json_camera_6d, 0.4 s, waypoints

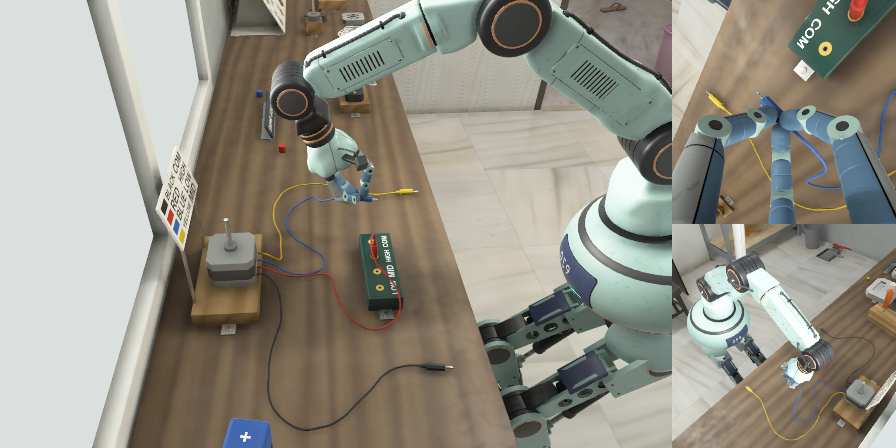R 36 -57 1049, 42 64 64, -89 44 14, 4, tips 0 -16 147, 7 1 142, -7 1 142. Base. Camera 723, 0 -77 -64
{"arm": {"position": [0.036, -0.057, 1.049], "rotation": [0.194, 0.627, -0.754, -0.885, 0.443, 0.141], "gripper": 0.004, "thumb": [0.000, -0.016, 0.147], "index": [0.007, 0.001, 0.142], "middle": [-0.007, 0.001, 0.142]}, "base": [0.000, 0.000, 0.000]}

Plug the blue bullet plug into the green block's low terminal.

{"arm": {"position": [-0.019, -0.031, 0.977], "rotation": [0.255, 0.606, -0.753, -0.965, 0.203, -0.163], "gripper": 0.003, "thumb": [0.000, -0.015, 0.147], "index": [-0.006, -0.001, 0.135], "middle": [0.006, -0.001, 0.134]}, "base": [0.000, 0.000, 0.000]}
